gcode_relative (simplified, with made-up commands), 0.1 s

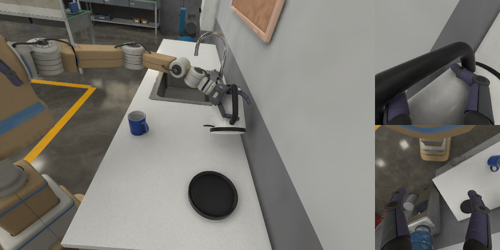R 279 56 1333, 0 0 -100, 0 100 0, 126, tips 0 -74 146, 0 74 147. L 613 680 1122, 92 17 -36, -13 -72 -68, 63, tips 0 36 146, 0 -44 147. Camera 730 37 1527, -37 67 -64, 83 56 10

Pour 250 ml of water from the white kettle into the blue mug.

T1 G91 G1 X-0.4 Y0.0 Z0.1
T2 G91 G1 X1.4 Y1.6 Z-2.0 A0.0 B-0.1 C0.3 S121.4
